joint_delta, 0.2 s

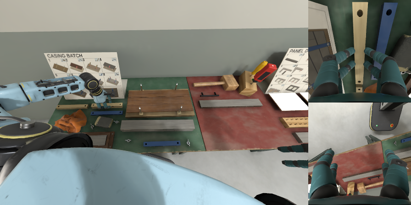R joints 81 121 -62 139 109 -99 -69, 245 -401 291, 0 0 -100, 0 100 0, 112, tips 19 -66 131, 19 66 131, -19 66 131, -19 -66 131. L joints 37 85 -65 108 76 -64 43, 369 418 31, 1 0 -100, -95 -31 -1, 18, tips 19 17 130, 19 -17 130, -19 -17 130, -19 17 130. Torso joints 733. Base. Head 16 58. Camera 118 19 618, 51 15 -85, 27 -96 0

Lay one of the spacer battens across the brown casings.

Ri500500500r500500500 L527510527533523442457485t500488495i500520491m500519491r500480491 B500500500
